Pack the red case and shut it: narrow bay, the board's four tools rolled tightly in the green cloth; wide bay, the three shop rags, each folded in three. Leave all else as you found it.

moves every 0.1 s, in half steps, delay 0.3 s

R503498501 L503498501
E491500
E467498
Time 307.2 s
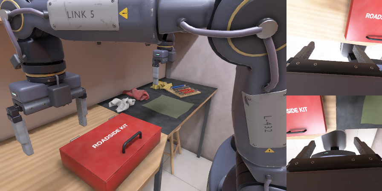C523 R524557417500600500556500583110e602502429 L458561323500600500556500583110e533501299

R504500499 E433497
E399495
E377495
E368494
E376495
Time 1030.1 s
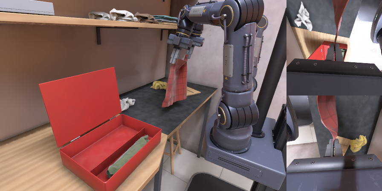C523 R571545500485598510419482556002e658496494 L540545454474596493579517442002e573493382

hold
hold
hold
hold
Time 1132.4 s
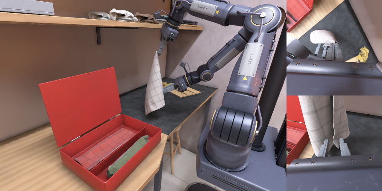C523 R530584457415550519521500598030e625493428 L522532457466591523487471595002e597500391

hold
hold
hold
R502498499500500500491
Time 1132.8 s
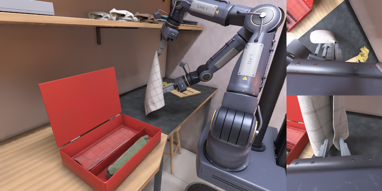C523 R530584457415550518521500598029e624493428 L523532457466591523487471595002e597500391

hold
hold
R501498497500500500495
R501498497500500500495
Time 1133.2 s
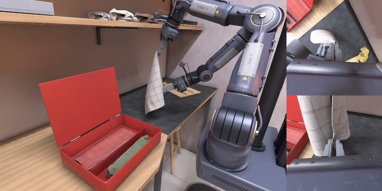C523 R530584457415550518521500598009e624493428 L522532457466591523487471595002e597500391

hold
hold
hold
hold
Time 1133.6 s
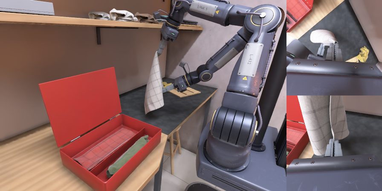C523 R530584457415550518521500598002e625493428 L523532457466591523487471595002e597500391

hold
hold
hold
hold
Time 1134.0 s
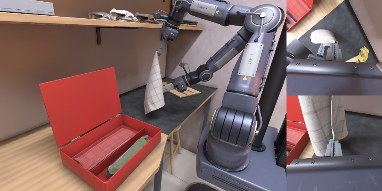C523 R530584457415550518521500598002e625493428 L523532457466591523487471595002e597500391

hold
hold
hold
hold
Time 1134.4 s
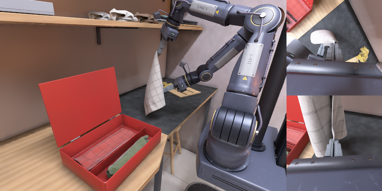C523 R530584457415550518521500598002e625493428 L523532457466591523487471595002e597500391

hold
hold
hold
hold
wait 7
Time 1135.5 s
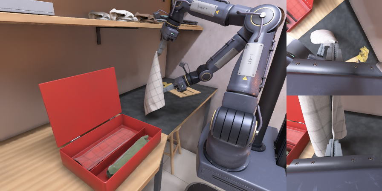C523 R530584457415550518521500598002e625493428 L523532457466591523487471595002e597500391

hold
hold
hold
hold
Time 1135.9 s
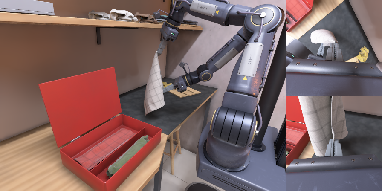C523 R530584457415550518521500598002e625493428 L523532457466591523487471595002e597500391

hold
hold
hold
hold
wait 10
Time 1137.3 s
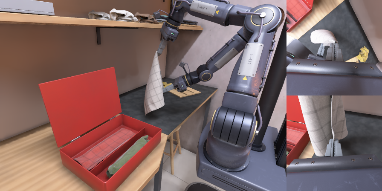C523 R530584457415550518521500598002e625493428 L523532457466591523487471595002e597500391

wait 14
R509492506503496493500 L504502495495512503500
R515486512504492485500 L506506491488526508500
R520482515505490482500 L508506490484532508500
R519482514503490483500 L508506490484532508500
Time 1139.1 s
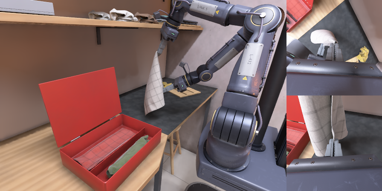C523 R530584457416550518521500598002e625493428 L522532457466591523488471595002e597500391

R519480514503488483500 L508506490486534507500
R519482514505488482500 L508506490486534507500e493490476
R519482514505488482500 L507506488486534507500
R516482513503490483500 L505506489486532507500
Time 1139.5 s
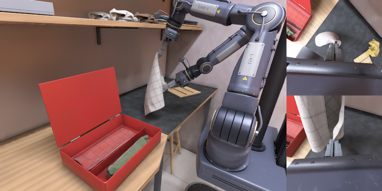C523 R534580461421560514514495599002e634491439 L524534455466592521511482598002e597499389

R519480514503490483500 L506506491486532507500
R520480515503488483500 L508506490484534508500
R519482514503486483500 L508506490484534508500
R519482514503488483500 L507506488486534507500
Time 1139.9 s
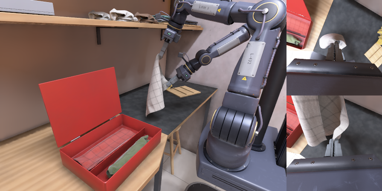C523 R537576464428569509504491600002e643492451 L525536454466592520535493593002e595497385

R519482514503488483500 L504506488486534507500
R521480513502486484500 L507508488486534507500
R519480514502486484500 L508506490486532507500
R519480514503486486500 L507506488486532507500
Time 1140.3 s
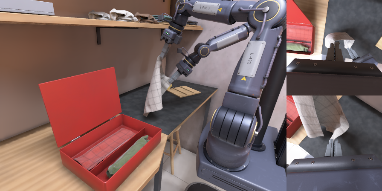C523 R541573467435576505495490599002e649495461 L526537452466592518555504584002e594496381

R519480514504486485500 L505506489484534506500
R521480513505486487500 L505506489484534506500
R520480515508486487500 L507508488484532506500
R520480515511484488500 L507508488484532508500
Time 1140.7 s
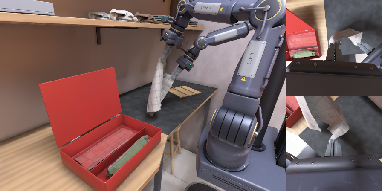C523 R545569471445584499482489598002e650495460 L527539450465592517575517564002e593495378

R519480514514484488500 L507506488484532508500
R520480515517484489500 L507506488484534506500
R520480515519484489500 L507506488483534504500e484494484
R520478515520482491500 L504506488484532506500e484494484
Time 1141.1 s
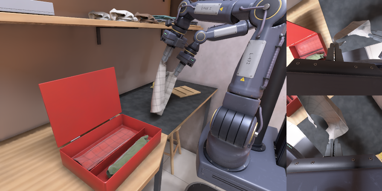C523 R549565474453588499470485594002e651495459 L528541448464592514586527543002e592494375

R520478515522482490500 L504508488483532507500
R520478515519482489500 L507508488483532507500
R520478515519482489500 L507506488482532505500
R520478515521482488500 L507506488482534505500
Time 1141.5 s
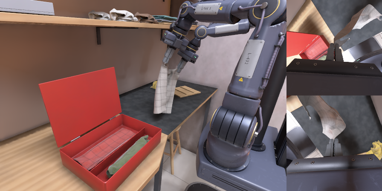C523 R553561477459591505459477588002e652494457 L529542446464593512592533520002e589493372

R520478515520482487500 L505508487482534505500
R520478515520480487500 L507508488483532504500
R521478517518480488500 L505506489483532504500
R520478515517482486500 L505506489483532504500
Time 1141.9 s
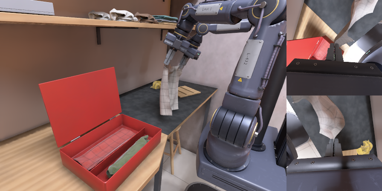C523 R557556481466593515444467576002e653494454 L530544444463592509592538490002e588492370

R520478515517482486500 L505508487483532504500
R520478515517482486500 L507508488482532502500
R520478515516482484500 L505506487481532503500e486498490
R519478514516482484500 L505506489483530504500
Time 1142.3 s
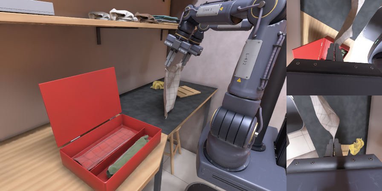C523 R561552485472593522431465563002e654494454 L531546442462592506585538465002e586492367

R513486508510488491500 L503504493489520502500
hold
hold
hold
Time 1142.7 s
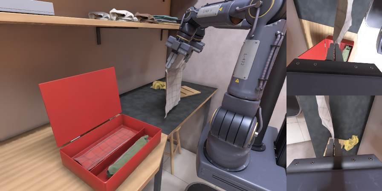C523 R565548488479593529420466550002e654495454 L532547440461592503574534443002e584492365

hold
hold
hold
hold
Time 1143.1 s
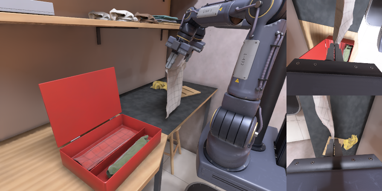C523 R565547489479593530420466549002e654495453 L532547440461592503574534441002e584492365

hold
hold
hold
R482500512503500501500 L481500511501502502500
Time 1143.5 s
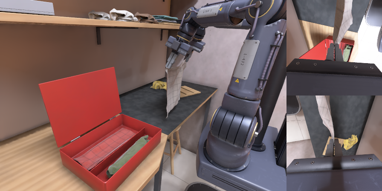C523 R565547488479593530420466549002e654495453 L532547440461592503574534441002e584492365

R462502526504500502500 L461502521502502503500
R453506534504500502500 L451504531503500505500
R453504534505498504500 L451504531503502505500
R455504533507498503500 L452504530503502505500
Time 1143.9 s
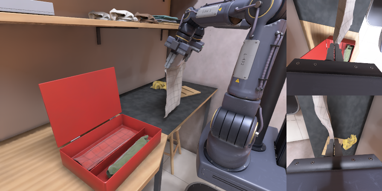C523 R563547490478593531420465549002e653495456 L530548441460592504573534441002e584492366

R455502533507498503500 L451504528503502505500
R454504531506498506500e462524569 L452504530504502507500
R454504529507498507500 L454504529507502510500
R455506530509498510500 L456504527508504512500e487504521
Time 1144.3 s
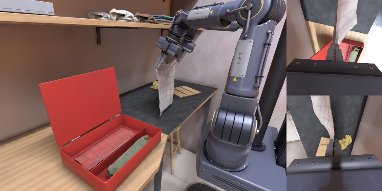C523 R553549498477591534420462547002e646497473 L519549448457590506572538441002e583493375

R456504527512498514500 L456504527509504513500
R456504527511496517500 L456504527512504514500
R457506529511496517500 L457504529513504515500
R457506529511496517500 L456504527512504518500
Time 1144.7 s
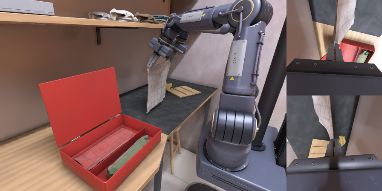C523 R543550505471588538422455543002e639502485 L509550455452587510568545442002e581494382

R456506527511496517500 L454506529512504518500
R459506525510498515500 L459508525510504515500
R464508522509498513500 L464508522509504513500
R469512518507498510500 L469510518507504510500
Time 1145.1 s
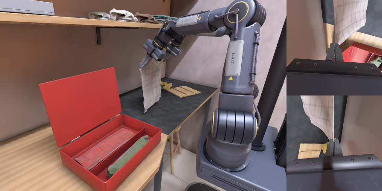C523 R534551511460580544427443538002e636504489 L500551461443580519561557444002e580495387

R477514513504498507500 L478514515504502507500
R490520507503498505500 L490522507
R502526499e501506509 L502528496502500503500
R512530492 L510530491
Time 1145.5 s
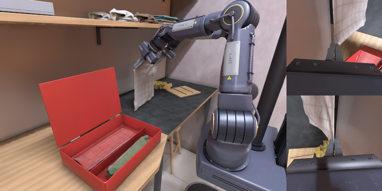C523 R526554516453575548431436533002e632506492 L492554466437574524554564446002e579497391

R515532487 L514532488
R519532485 L519534485499500498500
R524532482499502498500 L524534482e509498492
R529532478 L529532478
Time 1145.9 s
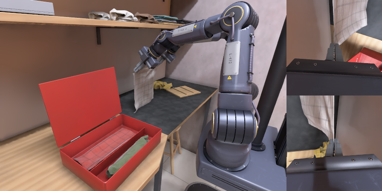C523 R527560516452573548432434532002e632507494 L493560466436572525553566447002e580498394

R532534476499500498500 L532532476499500498500
R534534475499500498500 L534534475498498497500
R532532476498500497500 L532534476
R534534475498500497500 L534536475498500497500
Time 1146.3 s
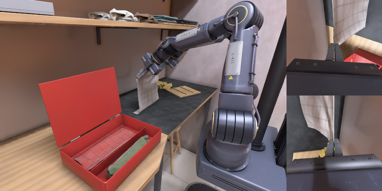C523 R531566513453574548432435533002e635506491 L497566463436573525554565446002e583498392

R535536474498500497500 L535536474498500497500
R535534474497502495500 L535534474497498495500
R535536474496502493500 L535536474497498495500
R535538474497502495500 L535538474497498495500
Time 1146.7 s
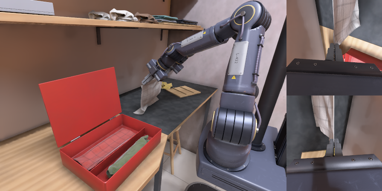C523 R539574508454575547431436534002e638503488 L505575458438575523555563445002e587497391

R535538474497500495500 L535538474497498495500
R537538473496500493500 L537538473496500493500
R537534473496502493500 L537536473496500493500
R537536473497502492500 L537538473497498495500
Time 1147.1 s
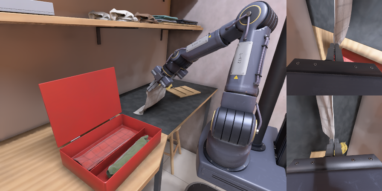C523 R545581503457578546429440536002e640502485 L511582454440577521558560445002e591498390

R537536473497500495500e504502502 L537538473497498495500
R537536473497500495500e504502502 L537536473496498493500
R535534474496502493500 L535532474496498493500
R537532473496502493500 L537532473496498493500
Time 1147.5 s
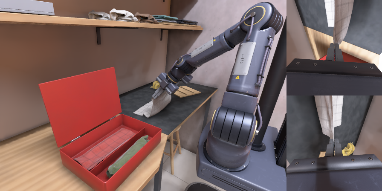C523 R554591497462581544426444538002e641501483 L520591448443580518561556444002e595499389

R537530473496502493500 L537532473497498492500
R537530473494502492500 L537530473496500491500
R535530474494502492500 L537528473494500492500
R538530474496500493500 L537530473494498492500e501500494
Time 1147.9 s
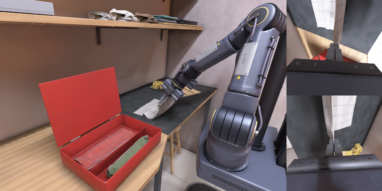C523 R561598492465584542425449541002e642501483 L527598443447583514564551443002e598499389

R537528473496500493500 L537530473496498493500e501500497
R537528473494502492500 L535530474496498493500e502500499
R534528475496502493500 L534528475496498493500e499498498
R522518483497502495500 L522518483497498495500e494498499
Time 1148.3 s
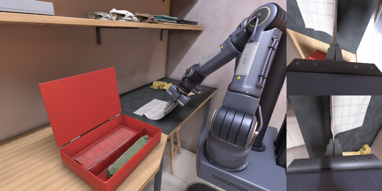C523 R569604487470587539422454543002e642501483 L535605437451587511568545442002e599499388

hold
hold
hold
hold
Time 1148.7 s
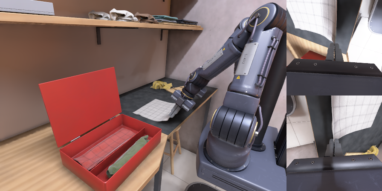C523 R575609483474589537421458545002e641502484 L540609433454588508570542442002e600499387

hold
hold
L502500499
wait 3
R491496508494500494500 L488496508499498491500
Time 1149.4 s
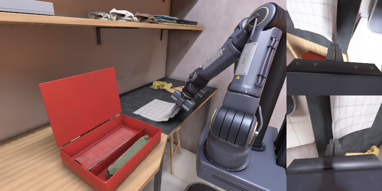C523 R574609483474589537421459545002e640502484 L540609433454589508570542442002e599499387

R481492518487502487500 L478492517497498485500
R473488521482504483500 L471490522497498481500
R473488521482504483500 L470490520497498481500
R475490520480504482500 L472490519495496479500
R473496518478504481500 L472492519495496479500e446502517
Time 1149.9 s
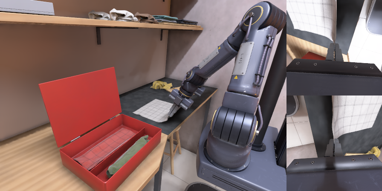C523 R573608485478592533420464548002e640502486 L538609435459591507572537442002e593498388

R473498518478504481500 L472496519495496475500e452508525
R473500518478502478500 L472500516494498473500e452512532
R473502518478502478500 L472502516494498473500e452516537
R474506515479502480500 L472504516492498474500e458522541
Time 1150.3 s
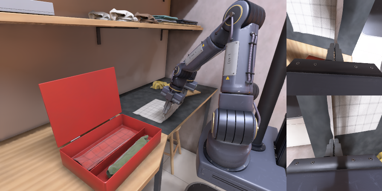C523 R567607490491598519418482554002e636508494 L532607440473596503578524443002e580497390

R477510516479502483500 L474510515493498476500e461526546
R477514516480500485500 L476514514494498477500e464530546
R477518516482500483500 L474516515495500479500e464534551
R476520514483500482500 L474518515494500480500e467538551
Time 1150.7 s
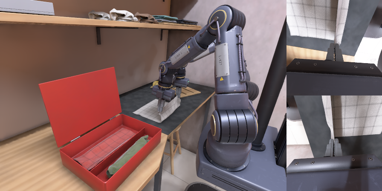C523 R561607494506600503418504557002e628517505 L526607444492600498582506443002e570500398

R477520513485502481500 L477522513493500483500e473542552
R479524512485502481500 L479526512492498484500e476548554
R483526511488500482500 L481528511491498487500e479552555
R483528511488500482500 L481530511491500487500e487558559
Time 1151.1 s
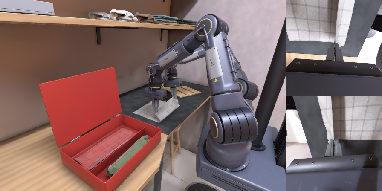C523 R556611497518598488419522555002e618527512 L521611448508600494582490444002e563507408

R484530508488500482500 L483532507491500487500e499568566
R488528508489500483507 L486530505492500488510e509574567
R497516502493500490500 L496518501496500493507e509550542
R505502497499500496514 L503504498498500497514
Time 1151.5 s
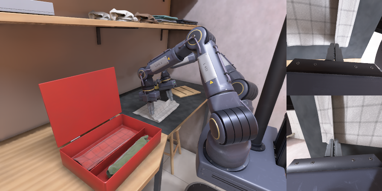C523 R552617500531592478424538552002e608538516 L517617451518598488581478445002e559517419

R507494493 L507498493500500500500
R506492494501500502513 L507496493501500502505
R497494499 L499496498502500503500
R489496505502500503500 L490494507502500503508
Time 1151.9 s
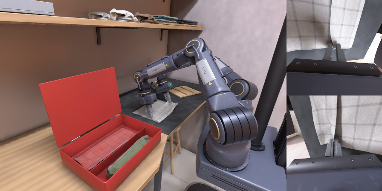C523 R550621501539588473427547550002e602544516 L515621452524596483579471446011e561527428

R486496507503500505500 L484494508503500505500
R486494507503500505500 L486496507503500505500
R486494507503500505500 L487496509503500505500
R484494508503500505504 L484494508503500505504
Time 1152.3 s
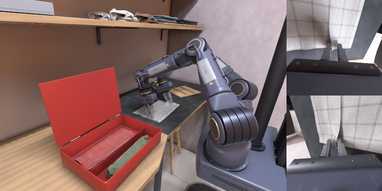C523 R550620501538589474427546550018e602543516 L515620452523596484580472446018e562526428

R484490508504500507500 L486486505507500507500
R482482510507500510507 L489476502509500510503
R481470511511500512500 L496464498511500517500
R477460513512500514503 L497454495513500520503
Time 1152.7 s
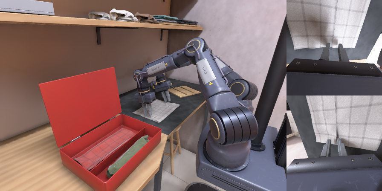C523 R547619503535591476425542551018e602543516 L512620454519597486580476446022e561527428

R476456511511500517500e510478493 L498448494513500520500
R476458511510500515500e511484495 L498452494512500518500
R486474507507500510500 L499470496508500512500
L501488497503500505500
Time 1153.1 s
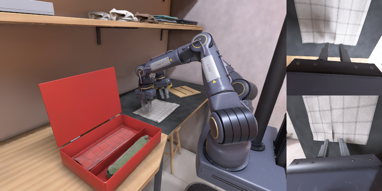C523 R543614506527594482422533553028e603539514 L510613454509599494582489444028e567520424

hold
hold
L520490477504500507500
L541482458509500513500
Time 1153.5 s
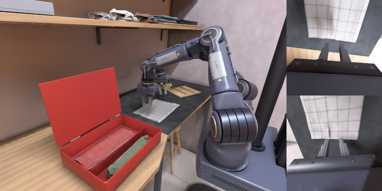C523 R539608508520597486420524555028e604536513 L510606454500600500583500444028e572515419

L555478449512500518500
L548480453511500517500
L530488470e530472455
Le494478470
